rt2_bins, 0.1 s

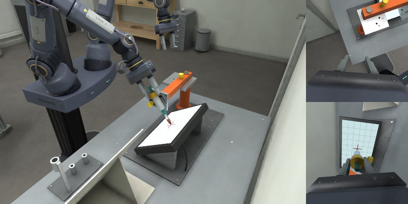R 539 -138 232, 58 -10 -81, -82 -6 -57, 39. L 462 259 281, 27 -19 -95, -57 -82 0, 50. Base. Camera 831 -801 690, -33 75 -57, 92 40 -1

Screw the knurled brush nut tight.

0 128 128 128 128 128 128 129 128 128 128 128 128 128 139 128 128 128
